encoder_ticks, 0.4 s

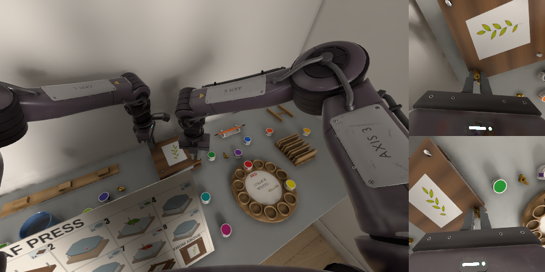R joints 108 1 -124 81 -60 23 -2, 508 9 72, 0 0 -100, -14 -99 0, 13. L joints 103 26 -121 73 -70 18 46, 582 199 74, 0 0 -100, -100 1 0, 13. Torso joints 691. Base. Camera 135 -4 601, 68 -4 -74, -6 -100 0
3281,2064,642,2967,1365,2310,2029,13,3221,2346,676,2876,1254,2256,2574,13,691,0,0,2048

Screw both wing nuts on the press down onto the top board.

3212,2096,740,2939,1265,2239,2596,0,3289,2345,588,2998,1342,2175,2064,0,691,0,0,2048
